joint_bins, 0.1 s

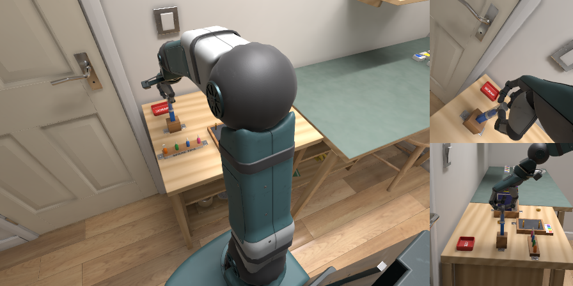R joints 6 11 104 28 0, 610 -46 964, 0 0 -100, 99 -11 0, 2, tips 11 34 106, 24 59 108, 6 44 71. Torso joints 474. Camera 6 132 1424, 56 -35 -75, -53 -85 0

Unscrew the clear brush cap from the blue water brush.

128 128 128 128 128 0 128 128 128 128 128 128 128 128 128 128
